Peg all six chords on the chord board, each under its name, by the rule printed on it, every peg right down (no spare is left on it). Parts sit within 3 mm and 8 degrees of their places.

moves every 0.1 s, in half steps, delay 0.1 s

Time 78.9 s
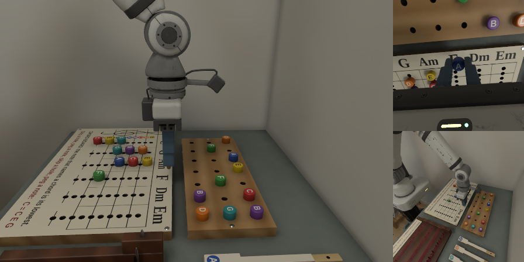C521 R486564373501600500507500400021e424440360

R387498503
R402508502
R428524502
R458532503
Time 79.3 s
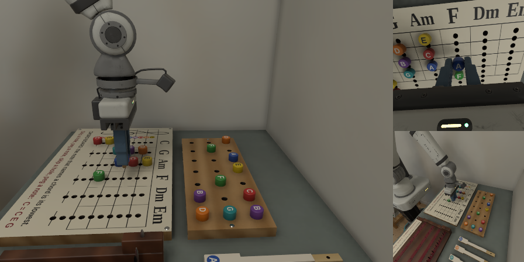C521 R465565374501600500507500400021e412432360

R482530501
R494520500
R502510500
hold
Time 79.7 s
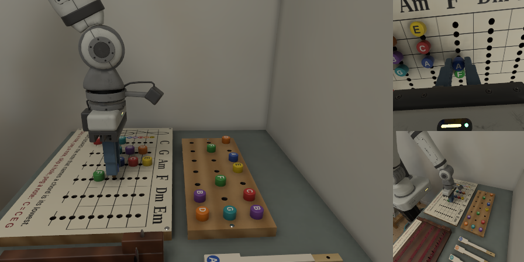C521 R461570374500600500507500400021e413433361

hold
R500500498
hold
hold
R500502500
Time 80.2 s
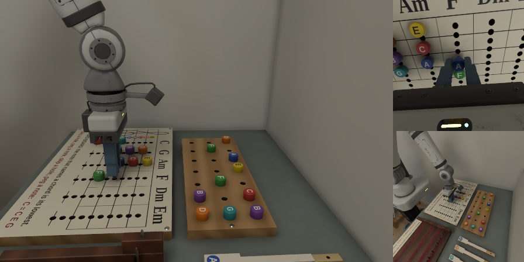C521 R461571374500600500507500400021e414433361

R500506500
R500510500
R498512500
R500512500
